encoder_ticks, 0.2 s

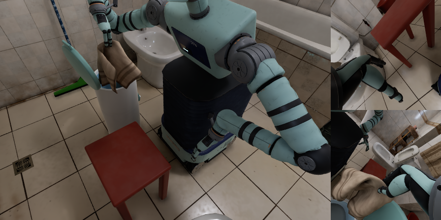R joints 42 63 29 136 153 -127 32, 417 -257 786, 1 1 -100, 28 96 1, 2, tips 13 28 105, 18 41 105, 2 42 106. L joints 27 75 -78 144 131 89 -105, 270 240 450, -13 0 -99, -99 0 13, 81, tips 13 10 103, 18 -89 104, 3 -90 105. Torso joints 13. Camera 667 466 1185, -42 -53 -74, -81 59 3
2520,2767,2380,3593,3789,605,2415,2,13,28,105,18,41,105,2,42,106,2358,2898,1160,3683,3542,3059,848,81,13,10,103,18,-89,104,3,-90,105,13

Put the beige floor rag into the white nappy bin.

2364,2818,2514,3539,3860,609,2273,0,18,68,82,14,14,88,5,28,97,2358,2898,1160,3685,3541,3061,847,81,13,10,103,18,-89,104,3,-90,105,12
